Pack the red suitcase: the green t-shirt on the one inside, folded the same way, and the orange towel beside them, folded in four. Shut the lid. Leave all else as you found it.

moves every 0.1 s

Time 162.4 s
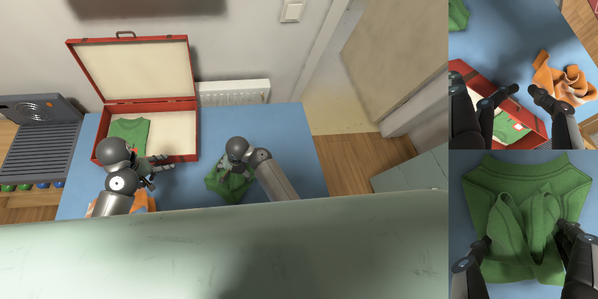C564 R516698317500600501412499548112t500435645i523564647m500564647r477564647e562633243 L438668299500600500428500430014t500517645i523400631m500485647r477398629e426629214 E495564

R498501489499487500500
R498501489499487500500
R498501489500486500500
R498501489500486499500e500500501
R498501489500486499500
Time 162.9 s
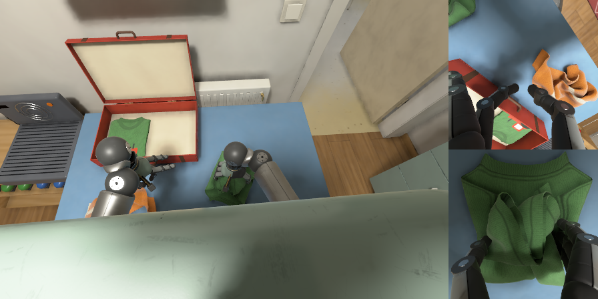C564 R514698312500600501403500525112t500434645i523564647m500564647r477564647e562633241 L438668299500600500428500430014t500517645i523400631m500485647r477398629e426629214 E495564

R498501489499486500500
R498501489499487500500m500499500
R498501489500487500500
R499501490500487500500
R499501491500488500500
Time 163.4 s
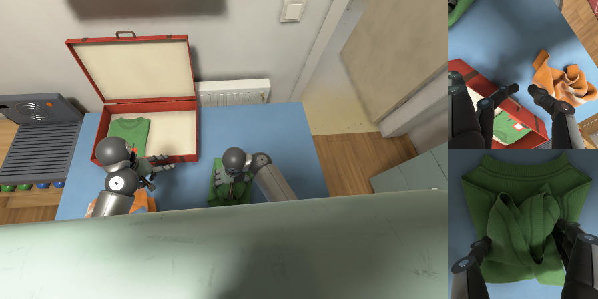C564 R513698307500600501400500501112t500434645i523564647m500564647r477564647e563633240 L438668299500600500428500430014t500517645i523400631m500485647r477398629e426629214 E495564

R498501492500490500500
R498501492499491500500
R499501493499491500500
R499501494500493499500
R500501496500496499500t500501500
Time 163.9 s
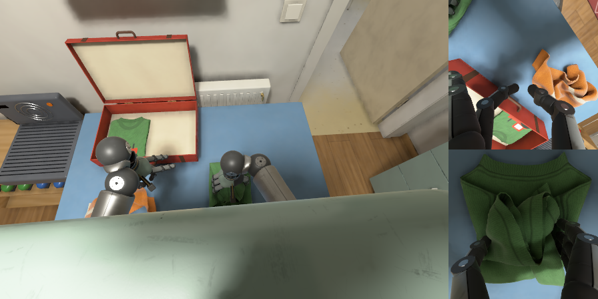C564 R512698304500600500401500487112t500434645i523564647m500564647r477564647e563633239 L438668299500600500428500430014t500517645i523400631m500485647r477398629e426629214 E495564

R501501498500498500500
R501501498
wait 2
Rm500500501
Rm500500501
Rm500500501
Rm500500499
Rm500500499
Re503500498
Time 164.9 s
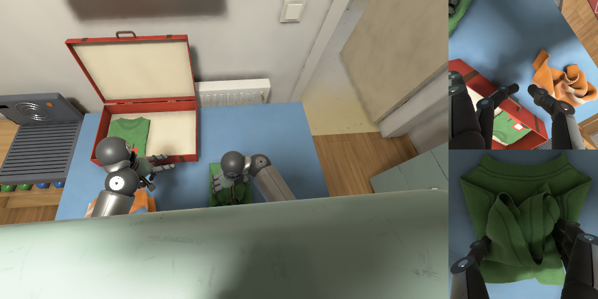C564 R512698304499600500401500486112t500434645i523564647m500564646r477564647e563633239 L438668299500600500428500430014t500517645i523400631m500485647r477398629e426629214 E495564

Re505500495
Re506500494
Re507499495
hold
Re507500496
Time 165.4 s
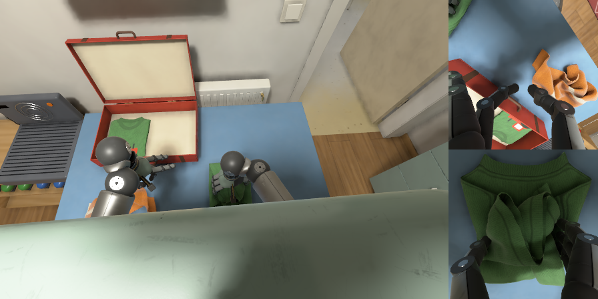C564 R512698304500600500401500486112t500434645i523564647m500564646r477564647e565633236 L438668299500600500428500430014t500517645i523400631m500485647r477398629e426629214 E495564

R501499499
R501491499m500500501
R501483499t500501500e496499493
R501478500e495499492
R502476501500502500500e492499494
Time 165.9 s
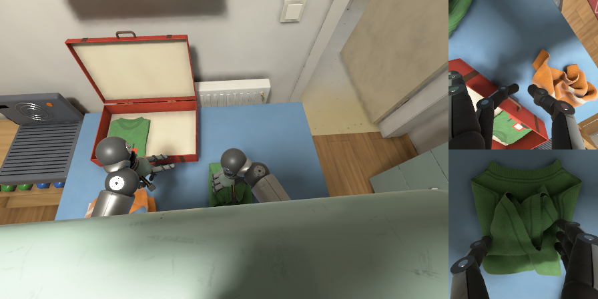C564 R512693304500600500401500485112t500435645i523564647m500564647r477564647e564633232 L438668299500600500428500430014t500517645i523400631m500485647r477398629e426629214 E495564

R506477504500507500500t500499500e490500496
R510478508500511500500t500499500e491500497
R515481511500513499500e492500500
R518484514500515499500
R517490514500516500500
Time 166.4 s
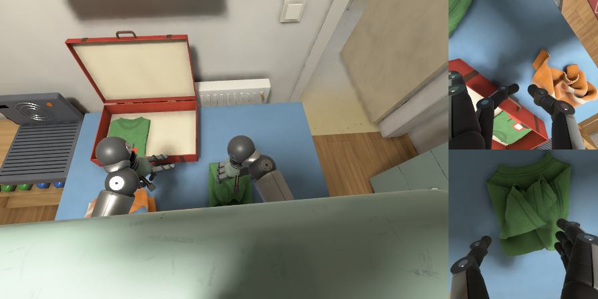C564 R518681309500600500400500506112t500434645i523564647m500564647r477564647e560633231 L438668299500600500428500430014t500517645i523400631m500485647r477398629e426629214 E495564

R515495512500516500500
R515497510500516500500
R515498510500516500500
R513498509501516499500
R512499509501516499500
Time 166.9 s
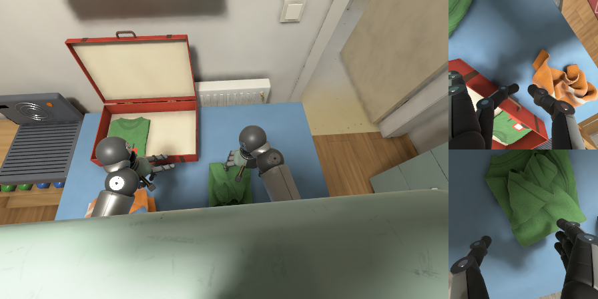C564 R526680315500600500407500535112t500434645i523564647m500564647r477564647e560633233 L438668299500600500428500430014t500517645i523400631m500485647r477398629e426629214 E495564

R512499509500515500500
R511499508500515500500
R510499506500514500500
R509499505500513500500
R507499504500512500500
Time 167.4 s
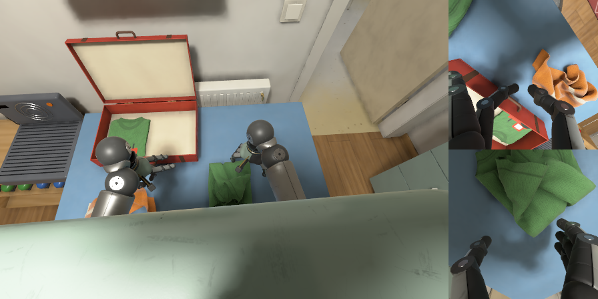C564 R531679319500600500418500558112t500434645i523564647m500564647r477564647e560633235 L438668299500600500428500430014t500517645i523400631m500485647r477398629e426629214 E495564

R507499504500511500500
R506499503501509500500
R504499502501508500500
hold
hold
